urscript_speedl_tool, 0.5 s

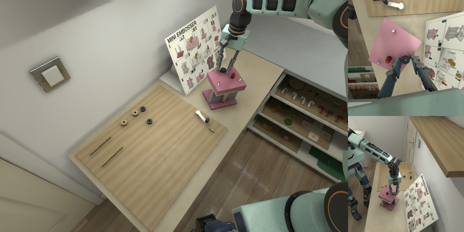R 255 569 658, 0 100 0, -89 0 45, 33. Base. Camera 743, 4 83 56, 100 -4 0

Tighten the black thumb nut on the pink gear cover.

speedl(in_tool([0.000, 0.000, 0.000, 0.00, 0.00, 0.01]), a=5)
rq_move(255)
set_base([0.000, 0.000, 0.000])
